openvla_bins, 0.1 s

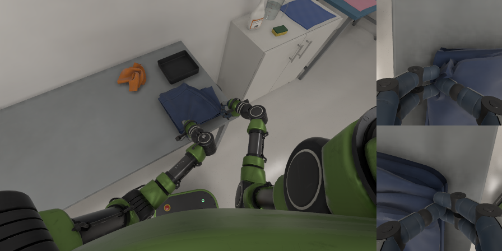R 191 -75 959, -32 11 94, 52 85 7, 0, tips 0 -1 140, 12 2 143, -12 6 145. L -10 24 909, -21 6 97, -48 -88 -5, 0, tips 0 5 141, 12 -8 144, -12 -6 144. Base. Camera 883, 0 -44 -90

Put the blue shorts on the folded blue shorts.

128 128 128 128 128 128 0 128 128 128 128 128 128 128 128 128 128 128 128 128 128 128 0 128 128 128 128 128 128 128 128 128 128 128 128
